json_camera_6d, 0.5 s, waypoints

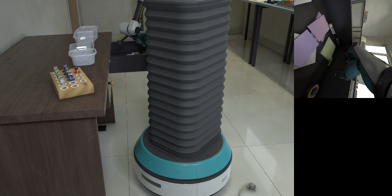R 3 -341 1864, 73 61 31, -3 -42 91, 34, tips 15 13 124, 15 80 125, 6 43 74, -10 40 66, -21 39 60. Base. Camera 1141, -3 -91 -42
{"arm": {"position": [0.003, -0.341, 1.864], "rotation": [-0.680, 0.674, 0.288, -0.031, -0.420, 0.907], "gripper": 0.034, "thumb": [0.015, 0.013, 0.124], "index": [0.015, 0.080, 0.125], "middle": [0.006, 0.043, 0.074], "ring": [-0.010, 0.040, 0.066], "little": [-0.021, 0.039, 0.060]}, "base": [0.000, 0.000, 0.000]}

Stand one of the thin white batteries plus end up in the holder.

{"arm": {"position": [0.028, -0.287, 1.901], "rotation": [-0.683, 0.687, 0.247, -0.094, -0.417, 0.904], "gripper": 0.034, "thumb": [0.015, 0.013, 0.124], "index": [0.015, 0.080, 0.125], "middle": [0.006, 0.043, 0.074], "ring": [-0.010, 0.041, 0.066], "little": [-0.021, 0.039, 0.060]}, "base": [0.000, 0.000, 0.000]}
